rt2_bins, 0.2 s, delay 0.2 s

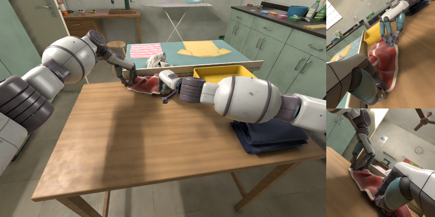R 871 -118 36, 51 13 -85, 82 21 53, 0, tips 21 46 154, 31 63 155, 4 59 154. L 984 49 23, 1 -6 -100, -5 100 -6, 2, tips 21 -41 154, 30 -63 155, 6 -64 155. Base. Head -10 42. Camera 257 -15 463, 73 -13 -67, -17 -99 0

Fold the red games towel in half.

0 128 128 128 128 128 128 255 128 128 128 128 128 128 128 128 128 128 128 128 128 128 128 255 129 124 125 128 131 126 128 129 127 128 128 128 128 128
